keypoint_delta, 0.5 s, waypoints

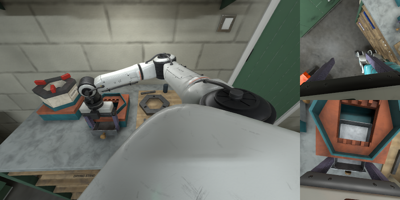R -229 502 352, 1 100 0, 100 -1 2, 110. L -391 95 -228, 0 100 0, 47 0 88, 128. Base. Head -62 41. Camera 1351, 0 66 75, 100 0 0

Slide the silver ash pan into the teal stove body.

R500500499488500502512500503 L500500500 B500500500
